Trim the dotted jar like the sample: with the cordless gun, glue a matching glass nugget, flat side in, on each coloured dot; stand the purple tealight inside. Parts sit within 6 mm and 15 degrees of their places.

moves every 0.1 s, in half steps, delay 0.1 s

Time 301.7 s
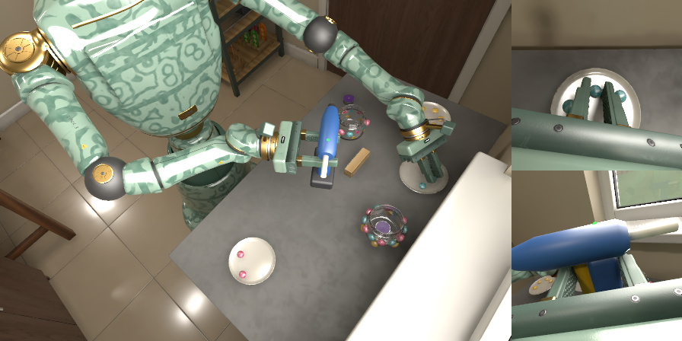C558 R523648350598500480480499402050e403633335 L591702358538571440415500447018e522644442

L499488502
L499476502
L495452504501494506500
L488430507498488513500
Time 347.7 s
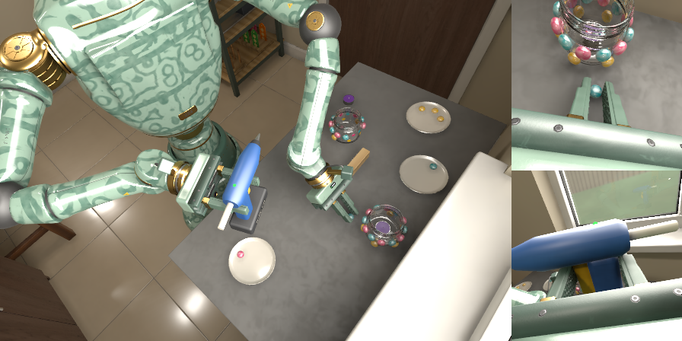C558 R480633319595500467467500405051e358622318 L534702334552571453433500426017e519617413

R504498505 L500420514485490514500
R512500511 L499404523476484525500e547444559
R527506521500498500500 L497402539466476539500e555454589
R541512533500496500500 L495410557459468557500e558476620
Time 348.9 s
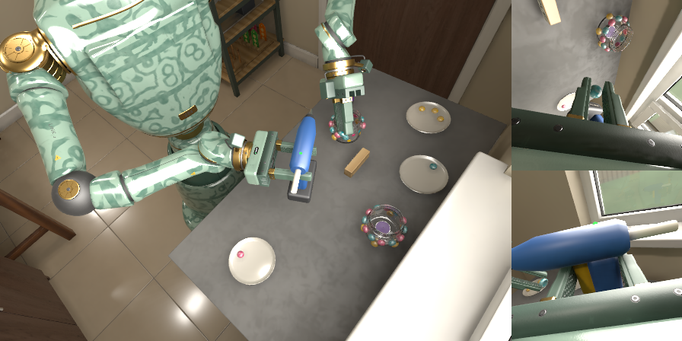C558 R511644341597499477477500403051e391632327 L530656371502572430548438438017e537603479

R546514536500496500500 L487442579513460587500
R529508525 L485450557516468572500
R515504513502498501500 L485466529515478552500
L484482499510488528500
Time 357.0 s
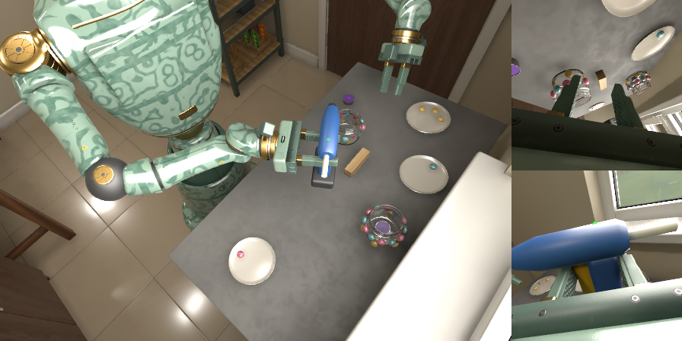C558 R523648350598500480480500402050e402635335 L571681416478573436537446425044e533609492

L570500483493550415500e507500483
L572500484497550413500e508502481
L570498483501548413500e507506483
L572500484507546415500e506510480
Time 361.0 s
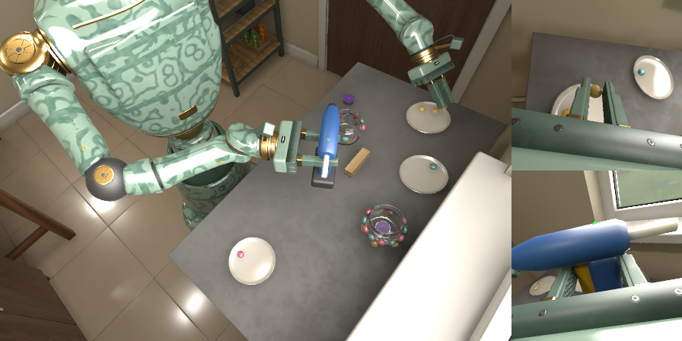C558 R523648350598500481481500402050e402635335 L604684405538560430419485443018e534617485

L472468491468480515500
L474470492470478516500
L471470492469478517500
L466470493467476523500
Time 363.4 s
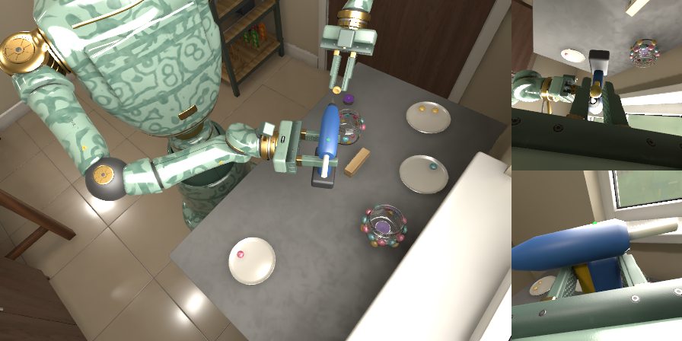C558 R523648350598500480480500402050e402635335 L526642387473571435592499461017e531592494

L495496489
hold
L500498500
hold
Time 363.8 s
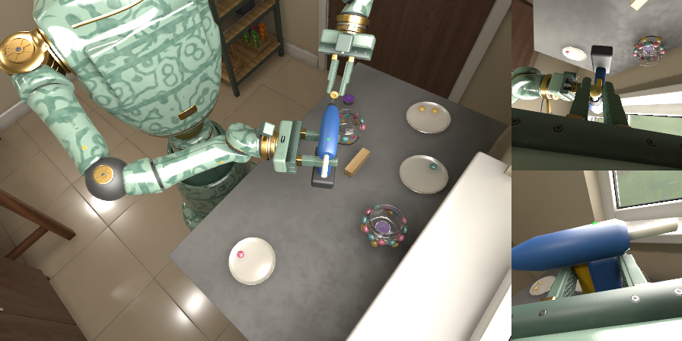C558 R523648350598500480480500402050e402635335 L524642384472571435592500460017e532589491

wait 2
R499498502500500500490 L501498498
R499498502500500500490
R500496500500500500490
R500496500500500500490 L498498499
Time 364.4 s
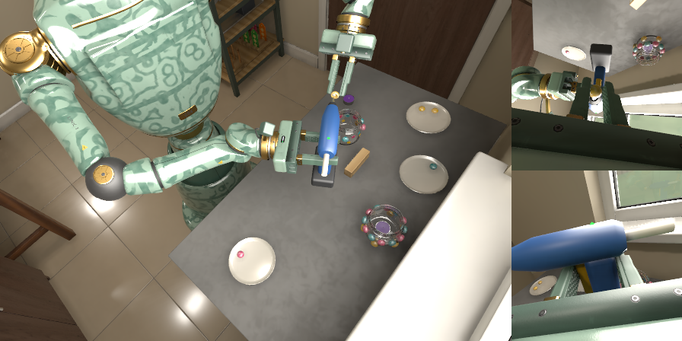C558 R523648350598500480480500402045e402635335 L525642384472571435592500460017e533589491

R499498502500500500490
hold
R497498501 L499498502
hold
hold
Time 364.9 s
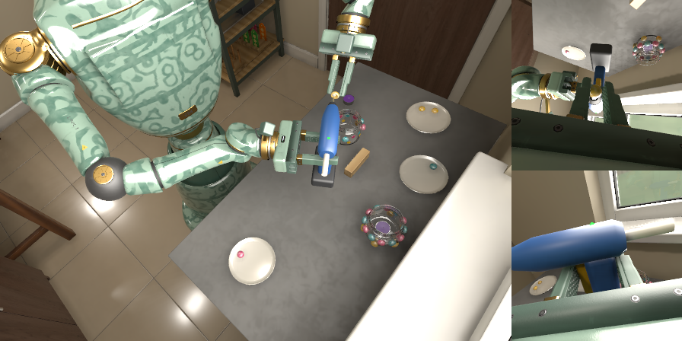C558 R523648350598501480480500402044e402634335 L525642384472571435592500460017e533589490

R499498502501500498510
R500498500501500498505 L502500508
L506502516500498500500
L510514531498494499500
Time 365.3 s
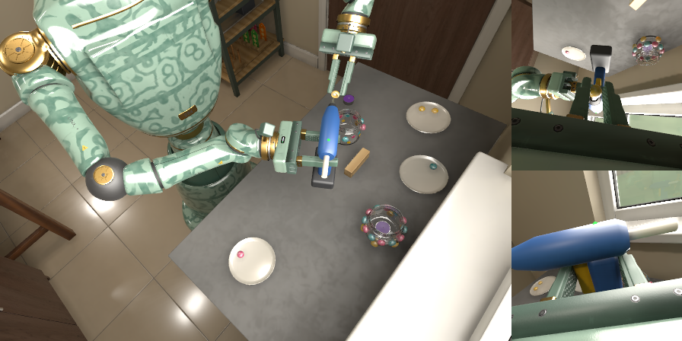C558 R523648350598500480480500402051e402635335 L525642385472571435592500460017e532589491

L514530546499490497500
L517552560498480499500
L519570571498474499500
L520584577499468497500
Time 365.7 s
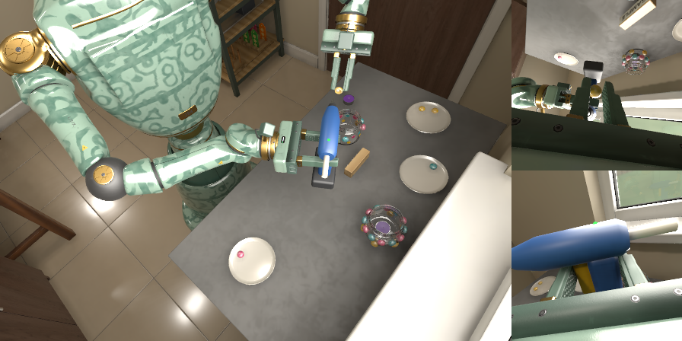C558 R523648350598500481481500402051e402635335 L529650395480570432596498471017e528602502

L522588578499466497500e417604572
L521590580501466498500e412582561
L521590580503470499500
L518584573503476502500
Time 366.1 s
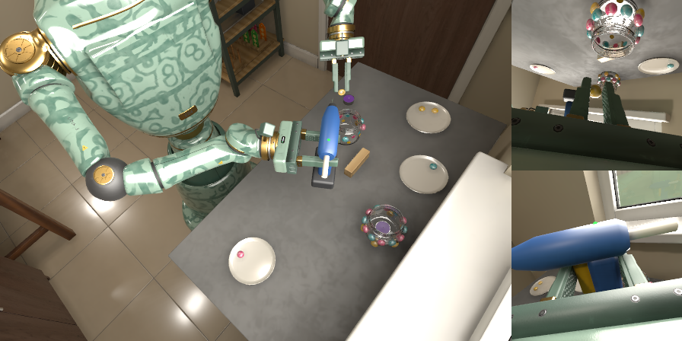C558 R523648350598500481481500402051e402635335 L534669411498570428600497494017e511625517

R499498502 L515572563502482504500
L510550546502488504500
L506532531
L501516516502498501500
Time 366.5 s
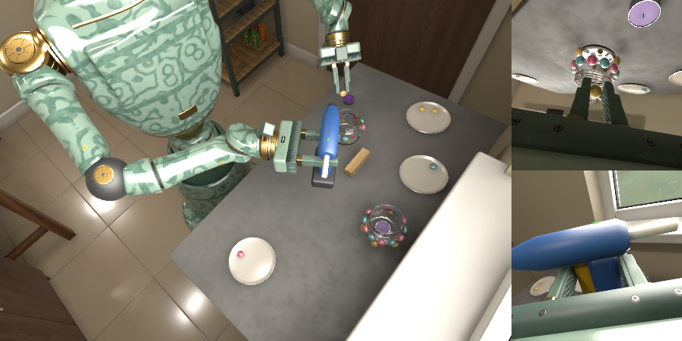C558 R523648350598500481481500402051e402635335 L537682423504571429600500506017e498633524

hold
hold
hold
L498512496
L498528492
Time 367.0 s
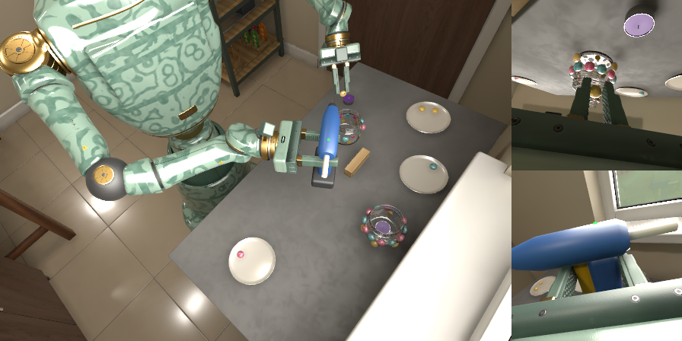C558 R523648350598500480480500402051e402635335 L537684424504571430600500506017e497634524

L500550486498502499500
L500566483
L499566477500502500500
L498556474
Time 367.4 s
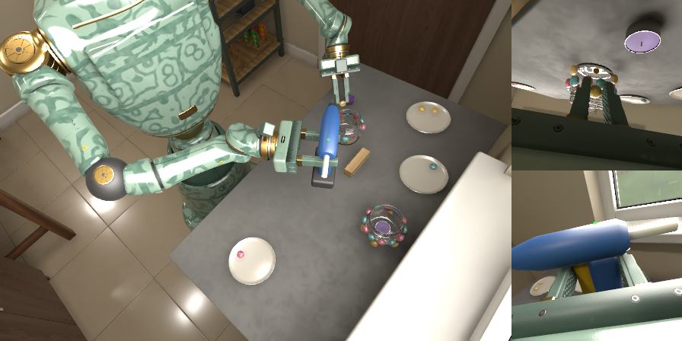C558 R523648350598500480480500402051e402635335 L537694421504570429600500505017e498639521

L498536474
L499516477
L500504483
L501498488
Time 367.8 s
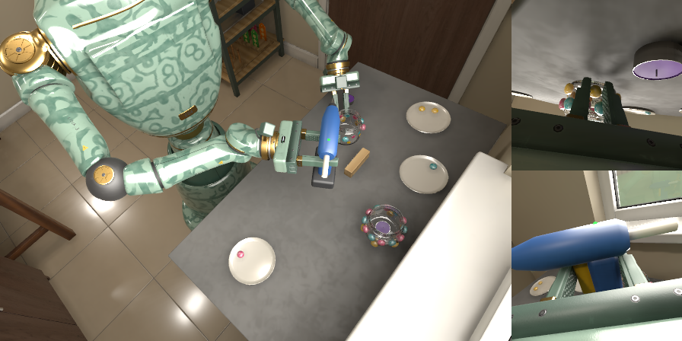C558 R523648350598500480480500402051e402635335 L537703416503571429600500505017e500644515

L500498493
L499498494
L499498494
L499498494500502500510
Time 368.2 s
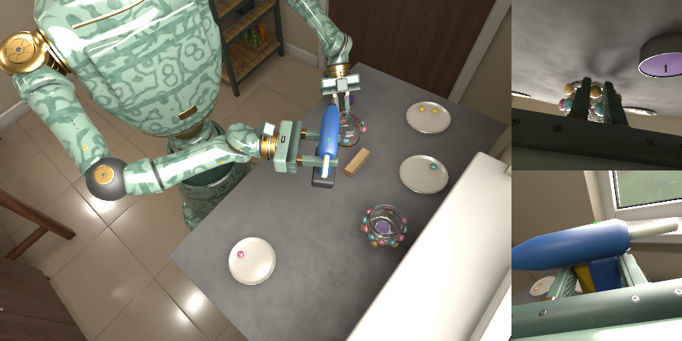C558 R523648350598500480480500402051e402635335 L538703414503571429600500505017e501645514

L499498497500502500507
hold
L498498499
L499498497
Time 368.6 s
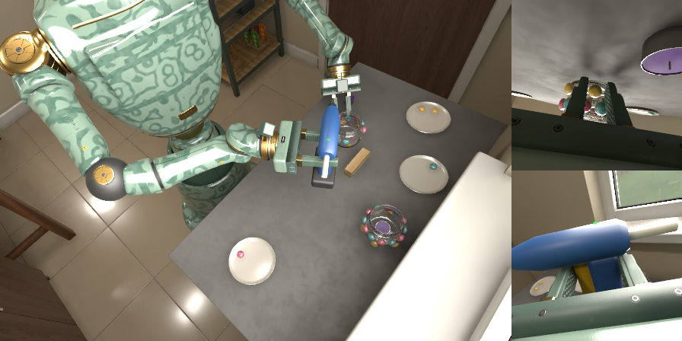C558 R523648350598500480480500402051e402635335 L538703413503571430600500504024e501645513

hold
hold
hold
L499498504
L499498509
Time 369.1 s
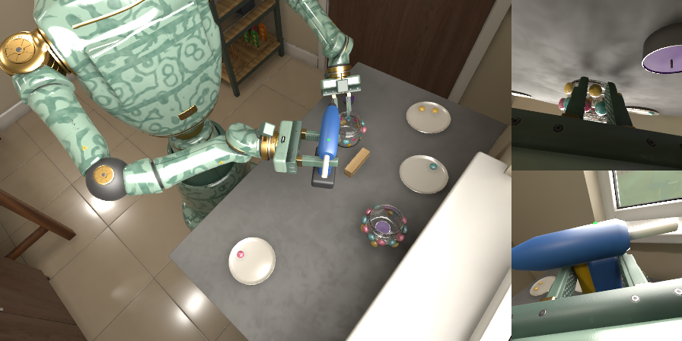C558 R523648350598500480480500402051e402635335 L538702413503571429600500504024e502645513

L499496516
L497492522
L496472527501502498500
L499452526503504495500e499466526
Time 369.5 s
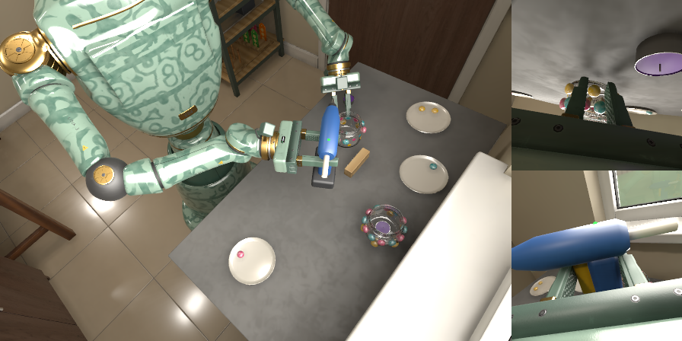C558 R523648350598500481481500402051e402635335 L538702416503571429600500504024e501643515

L499430519510510490500e510454524
L499418512516518484500
L499426494524532475500
L500444478530542470540
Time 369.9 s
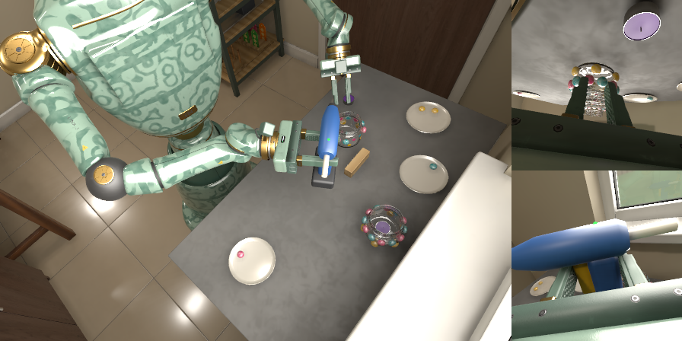C558 R523648350598500480480500402051e402635335 L537688420503575434600492496024e503633520

L502468472531544473540
L501486474526538479540
L500494478524536483540
L499494477523536484500
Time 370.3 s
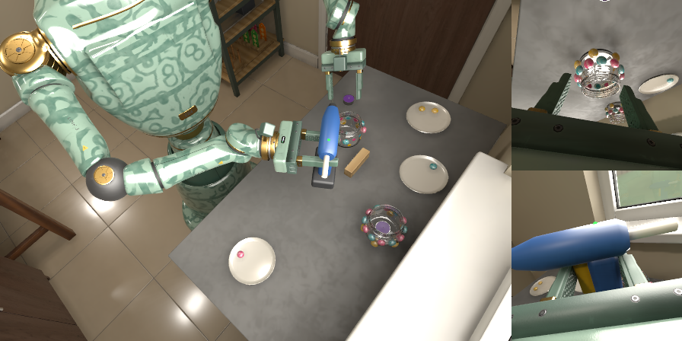C558 R523648350598500480480500402051e402635335 L537681415502587451591478464069e519618512

L503492478526538484500e569346389
L505492475530546482500e553350366
L504492469533554484500e533390363
L502490465536560486500e518430367
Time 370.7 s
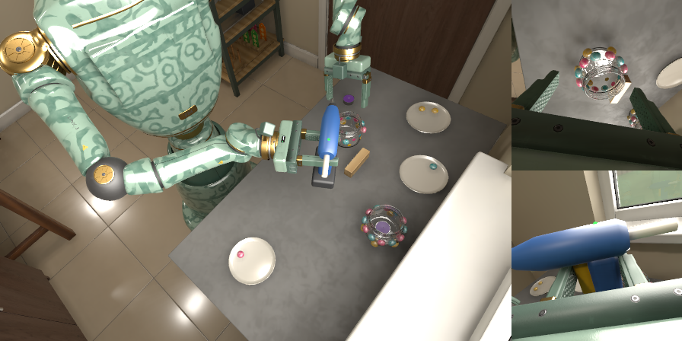C558 R523648350598500480480500402051e402635335 L538680410501595468573477435100e533589490

L502488462538566490500e508452375
L498490467533558494500
L498492474523542499500
L499494487513524499500
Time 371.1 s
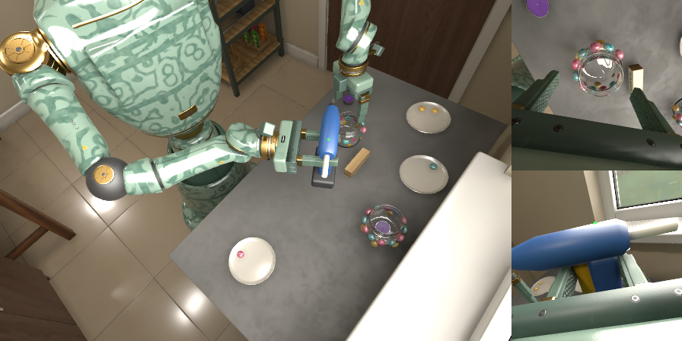C558 R523648350598500480480500402051e402635335 L538678403500600494535494407100e535578463

L499496497504510501500
hold
hold
hold
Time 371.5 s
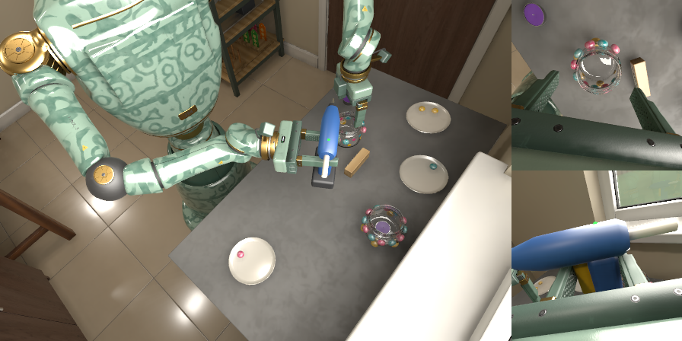C558 R523648350598500480480500402051e402635335 L538678401500600500524500403100e535578458

L498508499
L498518499
L499532497
L501542496
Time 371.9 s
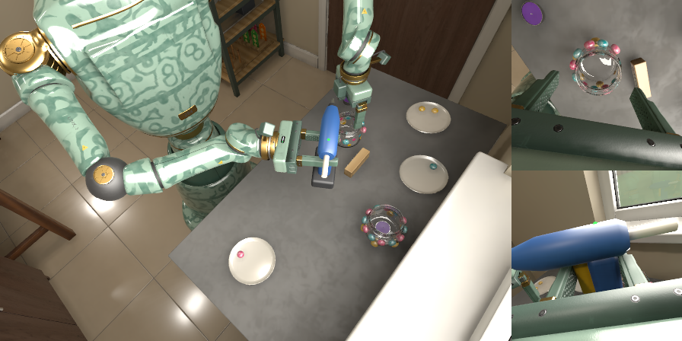C558 R523648350598500480480500402051e402635335 L538680401500600499525500403100e535579457

L499544497
L498540499
L499528502
L499516502
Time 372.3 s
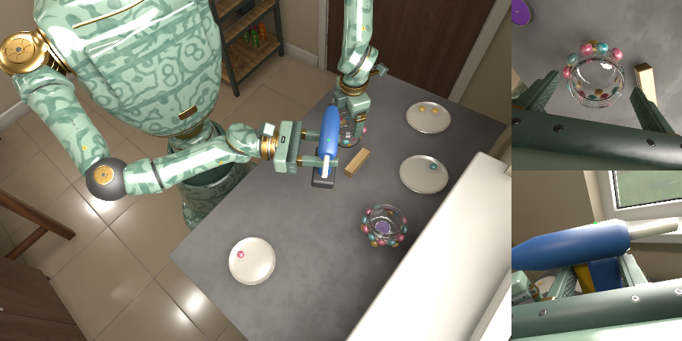C558 R523648350598500480480500402051e402635335 L538689400500600500525500403100e536584453

L500506500
hold
hold
L499498502501500498473
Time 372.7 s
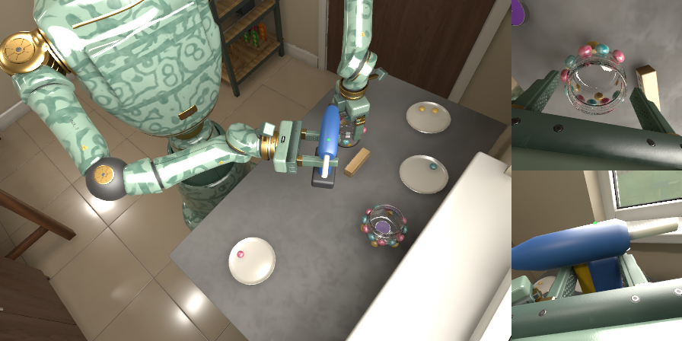C558 R523648350598500480480500402051e402635335 L538691400500600499525499403100e536585452

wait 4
L497500501500500500495
hold
hold
L500496500499498502500
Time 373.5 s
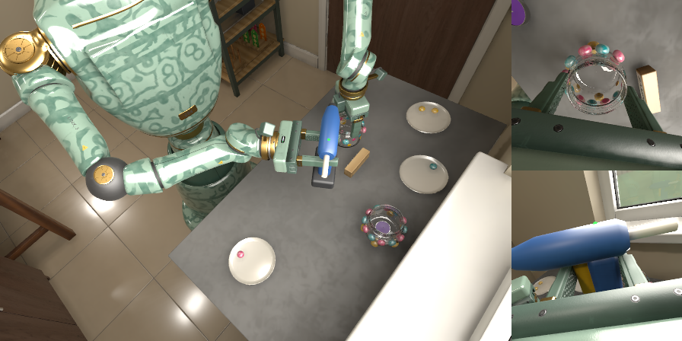C558 R523648350598500481480500402051e402635335 L538691400500600500525500403077e536585451

L499492502499492502500
L501488503499474502500
L501488506500456500500
L504490508500434500500
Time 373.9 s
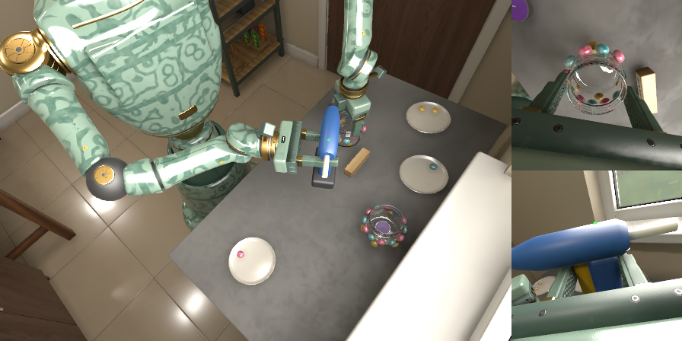C558 R523648350598500480480500402051e402635335 L538690400499600499533500406077e536584452

L505492511500418500500
L504496512500412500500
L505496513500410500500
L507496512502408501500e496490495
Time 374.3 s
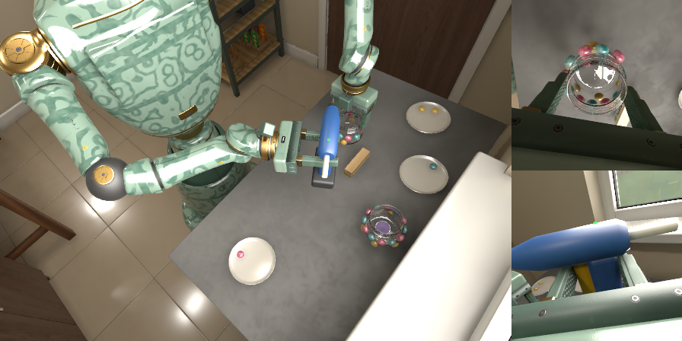C558 R523648350598500480480500402051e402635335 L539689402500600499578499438077e535580451

L507498512502406501500e497490498
L505498513500408500500e499496504
L505498513500408500500e499496502
L504498512500410500500e501502506
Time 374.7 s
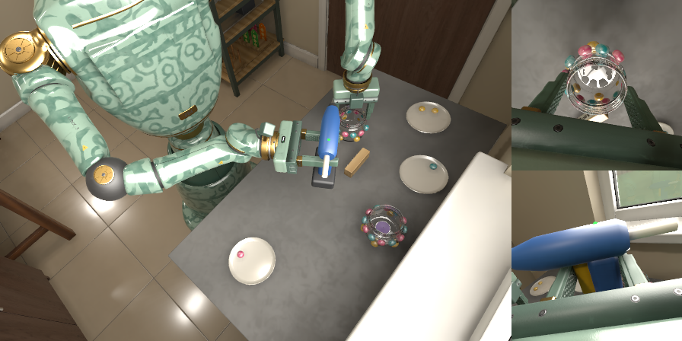C558 R523648350598500480480500402051e402635335 L541689404500600499600500501077e534578450

L505498511500416500500e499496502
L503502509500434500500e500500500
L503504507500454500500e504510505
L499506504500474500500
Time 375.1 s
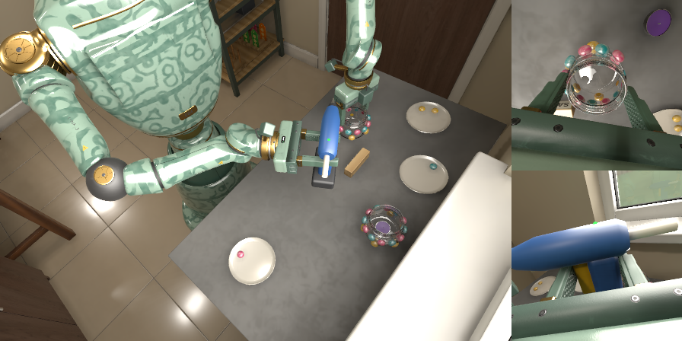C558 R523648350598500480480500402051e402635335 L542690407500600499582500557077e534577451

L499504502
L500500500500498500500
L500498500500500500523
hold
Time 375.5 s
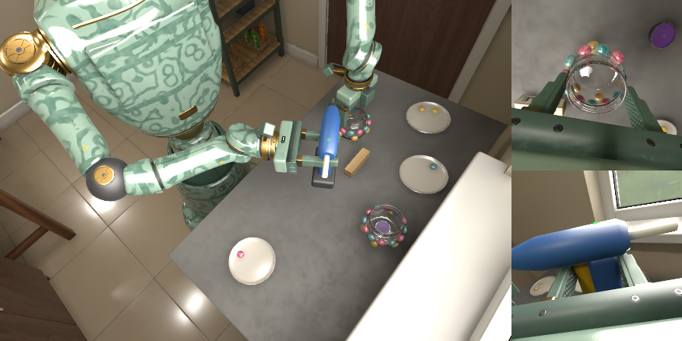C558 R523648350598500480480500402051e402635335 L543691407500600500574500567077e534579451

hold
hold
L497500501
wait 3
R493492495 L499488502
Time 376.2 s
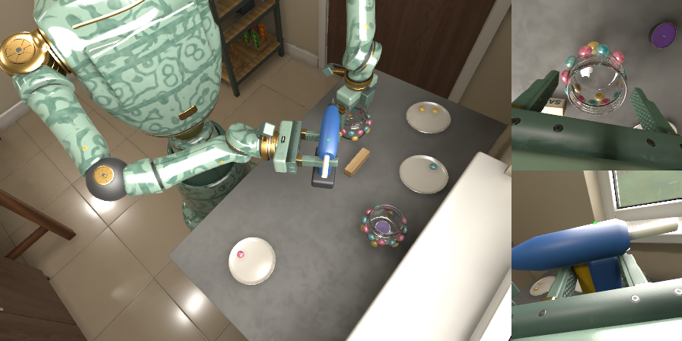C558 R523648350598500480480500402051e402635335 L542691407500600499575500567100e534579451

R486486488 L502476504
R475478476500502500500e480480476 L520458516499504497500
R465470466500504500500 L549444538497510491500
R454458454500506500500 L604434581492522483500
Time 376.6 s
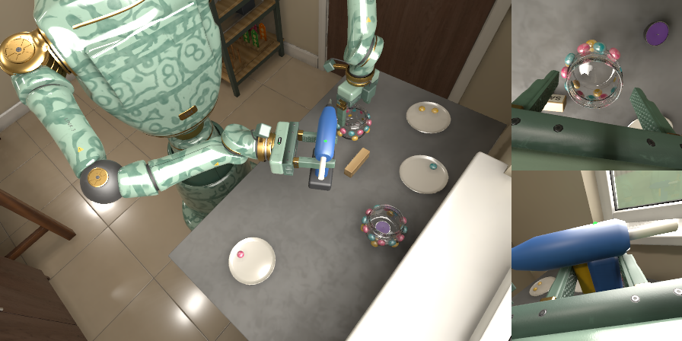C558 R520646347598500480480500402051e400633332 L544686408501600499575500566100e534576455

R449452448500506500500 L643436620491534477460
R450452449498506499500 L632466639495540479460
R451456452 L602498638498542482460e473558634
R451456447500506500500 L576518630500546483473e470542596
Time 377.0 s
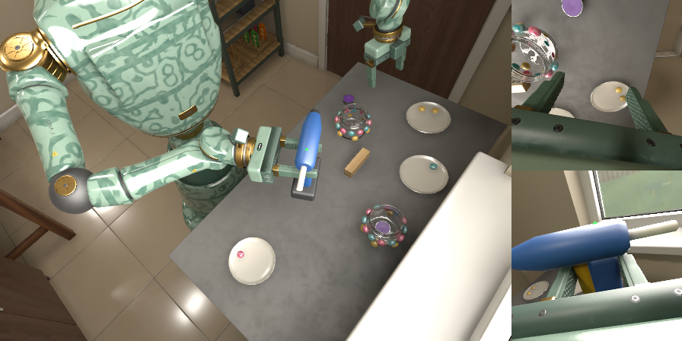C558 R510637337597500476476500403051e390627324 L570674430513599491587492548071e532579486

R446450441501506498500 L548532620500558486500e473520564
R438446435501506498500 L518538602501572488500
R434444433500508500500 L480524554500582490500
R434442433500508500500 L448506498498590489500
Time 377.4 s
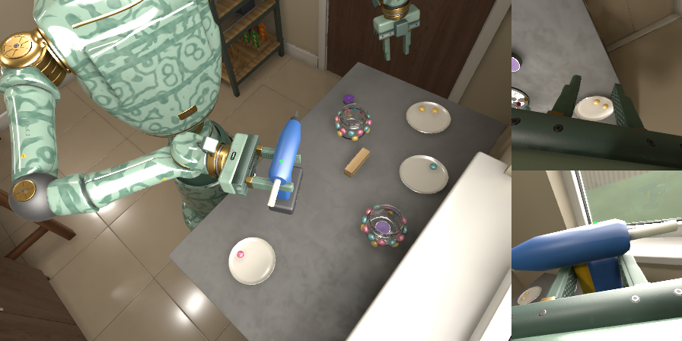C558 R498627325596500472472500404051e377619318 L581680454517597483598484508044e526586502

R436442434498508499500 L423500440493596488500
R435442431498508499500 L404500393491598489500
R439446437500506500500 L391500358487598487500
R444450440501506498500 L384498333485598483500
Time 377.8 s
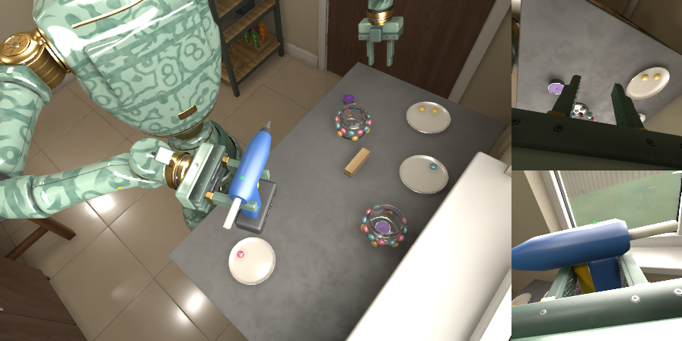C558 R485616311594500467467500406051e362610315 L566682444509595469580475445044e524586506

R453458451501506498500 L376498316483596479500
R463466462 L375498308479592474500
R475476476500502500500 L376498306477588470500
R484484484500502500500 L373496306475588466500
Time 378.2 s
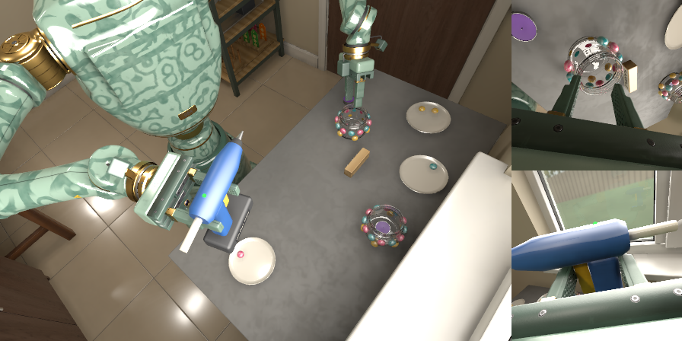C558 R475607300593500463463500407051e351603316 L540682407496590457521459411044e529614499

L371496310474586463500
R497496498 L367496316474584460500
L364498327473582457500
L365498340472580452500
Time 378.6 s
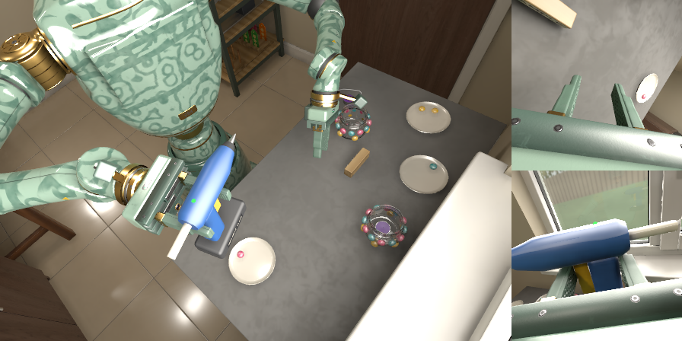C558 R473605298593500463463500407051e349602316 L513681367488584446454448429044e526644468

L363500346472578449500
L367504358472576449500
L373514374472570449500
L387524396472562452500
